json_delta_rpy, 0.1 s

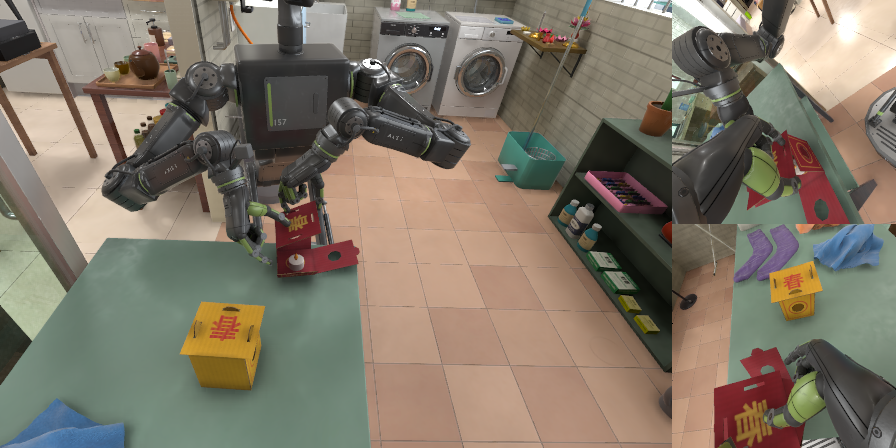R 455 -114 107, 13 73 -67, 72 -53 -45, 52, tips 15 1 124, 15 92 125, 6 43 74, -10 40 66, -21 39 60. L 381 -43 133, 15 5 -99, 14 99 7, 35, tips 15 -12 125, 15 -81 125, 6 -44 65, -10 -42 58, -22 -41 53. Base. Camera 1010 -165 619, -73 24 -64, 26 96 6

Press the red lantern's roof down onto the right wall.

{"right": {"grip": 0.53}, "left": {"grip": 0.20, "thumb": {"thumb_x": 0.9, "thumb_y": -9.7, "thumb_z": -2.0}, "index": {"index_x": 0.9, "index_y": 9.0, "index_z": -2.0}, "little": {"little_x": 0.1, "little_y": -0.3, "little_z": -1.2}}}
